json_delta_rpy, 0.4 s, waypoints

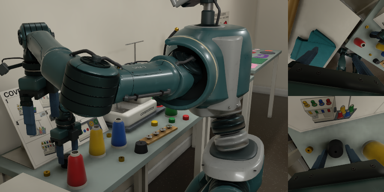R 496 73 33, 0 -1 -100, -18 -98 0, 59. L 356 356 297, 0 -1 -100, 17 -99 1, 110. Base. Camera -157 982 599, 35 -89 -30, -93 -36 0

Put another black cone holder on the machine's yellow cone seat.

{"right": {"position": {"x": 0.0, "y": 0.0, "z": -0.2}, "rotation": {"roll": 0.1, "pitch": 0.0, "yaw": 0.0}, "grip": 0.47}, "base": {"forward": 0.0, "left": -0.1, "turn_left": 0.0}}
